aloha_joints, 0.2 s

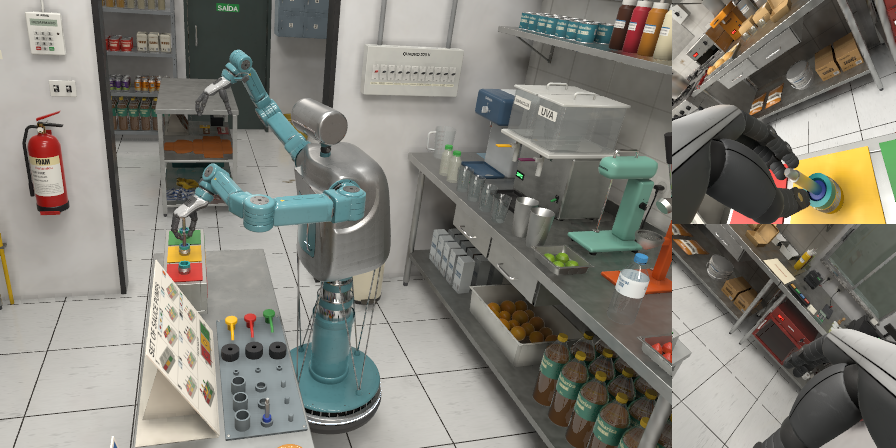R joints 148 70 -81 95 -84 110 -154, 403 -409 487, 0 0 -100, 100 0 0, 96, tips 15 -12 123, 21 106 124, 4 106 125. L joints 99 10 -85 88 50 -100 97, 575 24 187, 5 -1 -100, -91 -40 -4, 21, tips 16 -29 125, 24 -66 126, 6 -64 125. Torso joints 265. Base. Camera 731 1739 1039, -34 -84 -42, -94 34 8
[1.727, 0.170, -1.488, 1.539, 0.877, -1.749, 1.699, 0.22, 0.016, -0.029, 0.125, 0.024, -0.066, 0.126, 0.006, -0.064, 0.125, 2.586, 1.218, -1.410, 1.655, -1.464, 1.920, -2.680, 1.00, 0.015, -0.012, 0.123, 0.021, 0.106, 0.124, 0.004, 0.106, 0.125, 0.265, 0.000, 0.000, 0.000]

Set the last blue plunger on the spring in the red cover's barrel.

[1.738, 0.275, -1.465, 1.645, 0.898, -1.775, 1.691, 0.36, 0.016, -0.023, 0.125, 0.024, -0.071, 0.126, 0.006, -0.072, 0.125, 2.585, 1.217, -1.411, 1.656, -1.464, 1.919, -2.679, 1.00, 0.015, -0.012, 0.123, 0.021, 0.106, 0.124, 0.004, 0.106, 0.125, 0.265, 0.000, 0.000, 0.000]
